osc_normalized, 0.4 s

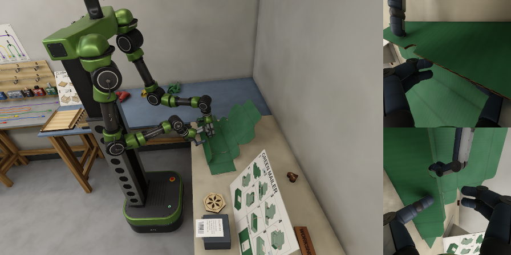R 495 -77 82, 91 14 -38, 38 6 92, 46, tips 0 -32 129, 12 32 131, -12 32 131. L 521 -4 21, 16 -59 -79, -6 80 -60, 44, tips 0 30 129, 12 -32 131, -12 -32 131. Base. Camera 499 -1074 992, -7 77 -63, 100 2 -10

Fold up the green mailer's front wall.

[-0.185, -0.029, 0.037, -0.035, 0.213, 0.000, 0.29, 0.000, -0.006, 0.005, 0.000, 0.000, 0.000, 0.000, 0.000, 0.000, 0.000, 0.000, 0.000, 0.000, 0.000, 0.000, 0.06, 0.000, 0.016, -0.004, 0.000, 0.000, 0.000, 0.000, 0.000, 0.000, 0.000, 0.000, 0.000]
